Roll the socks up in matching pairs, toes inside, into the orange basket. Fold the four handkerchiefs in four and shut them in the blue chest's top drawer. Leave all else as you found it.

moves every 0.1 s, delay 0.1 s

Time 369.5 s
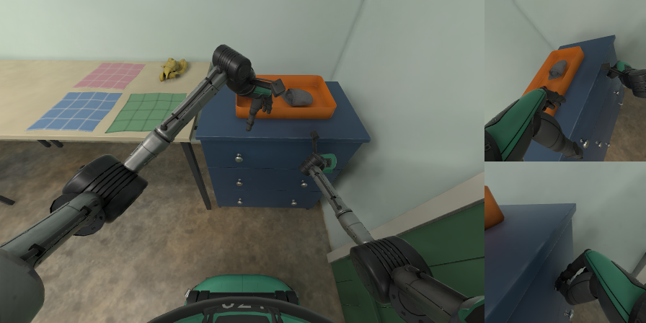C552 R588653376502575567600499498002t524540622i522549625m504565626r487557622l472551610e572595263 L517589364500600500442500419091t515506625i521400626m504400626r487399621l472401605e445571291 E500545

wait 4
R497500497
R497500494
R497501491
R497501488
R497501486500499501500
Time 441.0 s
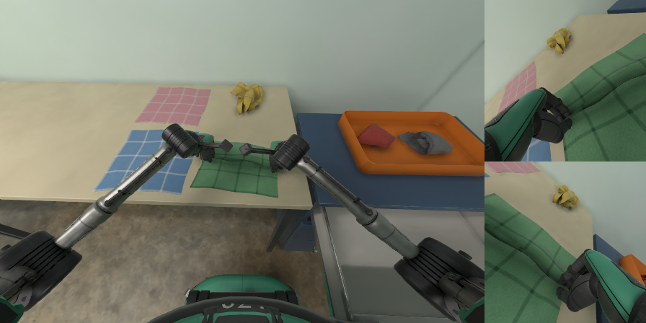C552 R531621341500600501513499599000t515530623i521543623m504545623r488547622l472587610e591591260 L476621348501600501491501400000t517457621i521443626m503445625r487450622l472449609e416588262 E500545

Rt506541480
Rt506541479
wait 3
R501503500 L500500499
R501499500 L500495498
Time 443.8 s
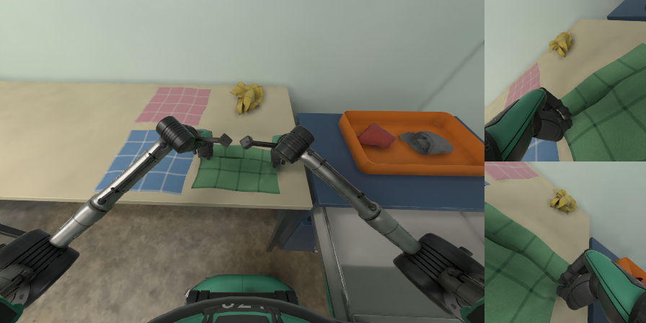C552 R531616341501600501512499599000t516532623i521545624m504545624r488546622l473585610e590590261 L476615346500600500491500400000t517457622i521443627m501446625r488453622l472451609e415587262 E500545

R501509504500498501500 L500511502
R501508503 L500511502501500500500
R501505502500499500500 L500507502
hold
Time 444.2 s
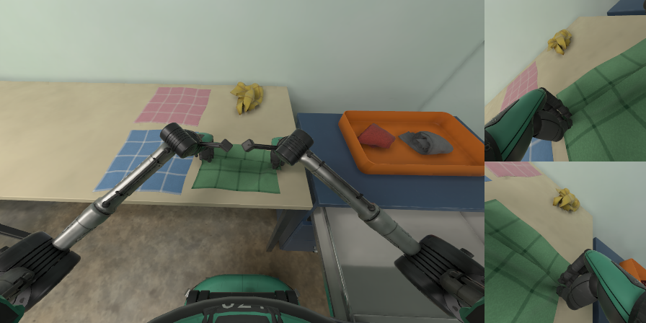C552 R531619343500600501510499600000t516532623i521546624m504545624r488546622l473586610e591590260 L476620347500600501491501400000t517457622i521443627m501446625r488453622l472451609e416588261 E500545

hold
hold
hold
R500502500 L500502500
R500503499 L500503500
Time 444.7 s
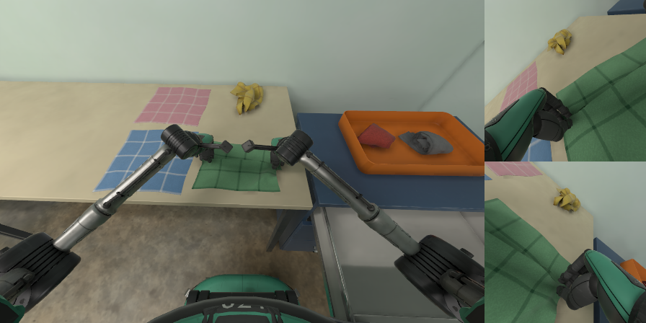C552 R531620343500600501509499600000t516532623i521546624m504545624r488546622l473586610e591590260 L476620348500600502491502400000t517457622i521443627m501446625r488453622l472451609e416588261 E500545

R500503499 L500503500
R500503500 L500503499
R500504501 L500504499
hold
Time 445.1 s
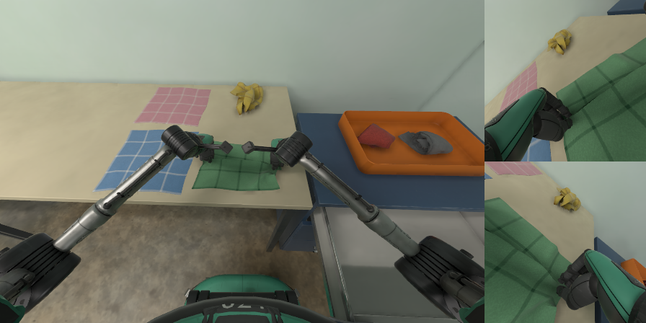C552 R531621343500600501509499600000t516533623i521546624m504545624r488546622l473586610e591591260 L476621348500600502491502400000t517456622i521443627m501446625r488453622l472451609e416588261 E500545

R500503500 L500504500
R500504500
hold
L499504500
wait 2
Rt505540479 Lt504463477
Rt504536483i497482490m501493495r500502500l499500500 Lt503468482i498526488m504511495r500499500l500499500
Rt502522493i499496497m500502498r499506500l499487502 Lt500485494i499515494m503505498r500495500l499495500
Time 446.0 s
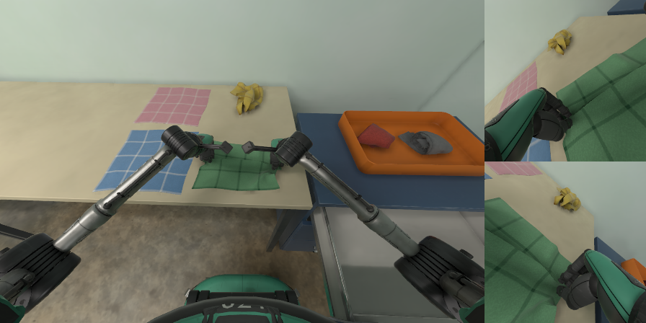C552 R531621343500600501509499600000t516533623i521546624m504545624r488546622l473586610e591591260 L476621348501600502491502400000t517456622i521443627m501446625r488453622l472451609e416588261 E500545

Rt500507500i500510502m500510501r499510500l500480501 Lt498502501i500503498m502499499r500492500l501493500
Rt500502501i500511501m501510501l501481499 Lt497507501i500500498m501498499r500491500l501493500
Ri500508500m501510501r500506500l502487497 Lt497508502i499501498m502498499l500494500
Rt500500501i500507500m501505501l500495498 Lt497506502
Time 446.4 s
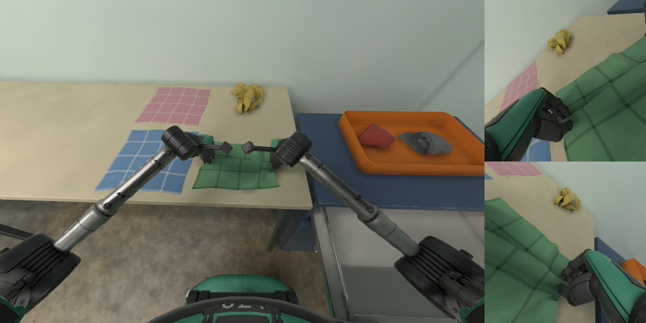C552 R531621343500600501509499600003t515537624i521555625m504554624r487556622l472563611e591591260 L476621348500600502491502400002t516461624i521443625m504444625r488444621l473443609e416588261 E500545

Rt500497501i500506500m500504501r500504500l500501499 L500503500t499505501i499497500m501496500r500497500l500495500
Rt500496501i500502500 L500504500t499506500i500497500m500497500
R501504501 Lt499507500
Rt499495501m500501500r500501500 L500504500t499508501i501498501r500498500l500499500
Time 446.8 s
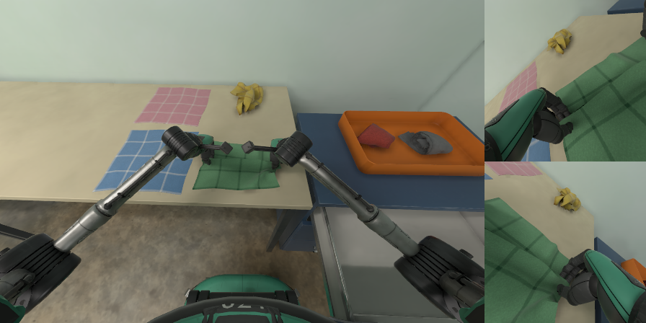C552 R531621343500600501509499600009t515536624i521561625m504559625r487560622l473562610e591591260 L476621348500600502491502400006t515463624i520441625m505441625r488441621l473438609e416588261 E500545

Rt499493501i500502500m500503500r501503500l500502500 L500504499t499510501i501495501m499496501r500497500l500497500
Rt499492501 L500505499t499510501m499495501
Rt499492501r500502500 Li500494501m499497501
Rt499492501m500501500l500501500 Lt500509502i500493501m500496501r500497500l500498500
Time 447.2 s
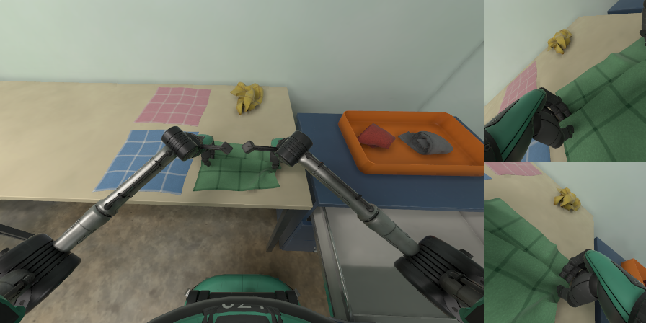C552 R531621343500600501509499600013t515534624i521562625m504562625r488563622l473564610e591591260 L476621348500600502491502400015t514469623i521439625m504438625r488437621l473435609e416588260 E500545

Rt499489501i500503500m500503500r500503500l500503500 Lt500509502i500492501m500495501r500497500l500497500
R500505499t499489501 Li500493501m500494501
Rt499489501 L500505499t501508501
Rt500490501i500502500m500502500r500502500l500502500 Lt501509501i500496500m500496500r500498500l500498500
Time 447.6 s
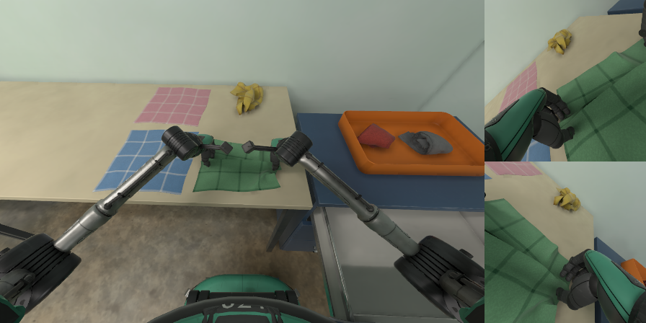C552 R531621343500600502509499600020t515529624i521565625m504564625r488566622l472567610e591591260 L476621348500600502491502400023t514472624i521432626m504434625r488435622l473432609e416588261 E500545

R500504499t500488501i500503500m500504500r500503500l500503500 Lt501510501i500496500m500495500r500497500l500497500
Rm500504500r500502500 Lt501510501i500496500
Rt500487501i500504500m500505500r500504500l500504500 Lt501512501i500495500m500495500r500496500l500496500
Rm500503500 Lt501512501m501496500
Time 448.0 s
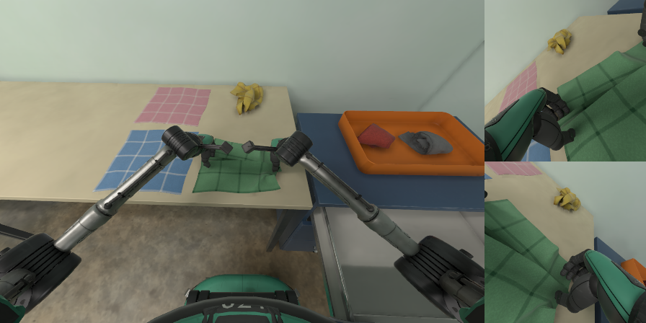C552 R531621343500600501509499600030t515523624i521568625m504568625r488568622l472570610e591591260 L476621348500600502491502400032t515476624i521428626m504429625r487432622l473429609e416588261 E500545

R500505499t500487500i500505500m500504500r500505500l500505500 Lt501513500i500495500m501494500r500495500l500495500
Rt501490500i500503500r500503500 L500504499t501512500i500499500m500499500
Rt501489500i500505500m500505500r500505500l500505500 Lt501512500i500499500m500498500r500495500l500495500
R500504500m500505500r500503500 L500505499t501510500i500498500m499498500r500496500l500496500
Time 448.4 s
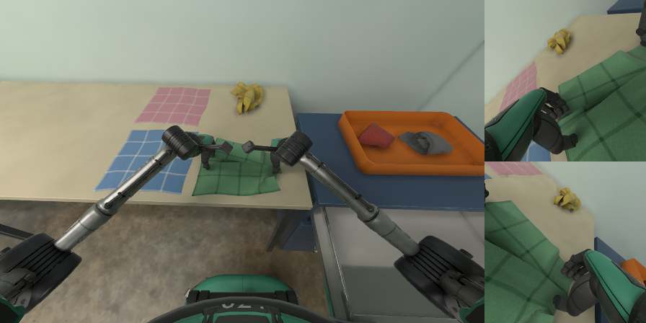C552 R531621343500600501509499600043t515515624i521573625m504572625r488574622l472575610e591591260 L476621348500600502491502400047t515487624i521424626m504424625r487426622l473424609e416588261 E500545

Rt501491500i500506500m500508500r500505500l500505500 Lt501508499i500496500m499496500r500495500l500495500
Ri500505500m500507500 Li500495500m499495500r500496500
Rt500493500i500508501m500510501r500505500l500505500 Lt501505500i500493500m500493500r500495500l500496500
R500504500i500508500m500509501r500504500l500504500 Lt500504500i500491500m500491500r500495500l500495500
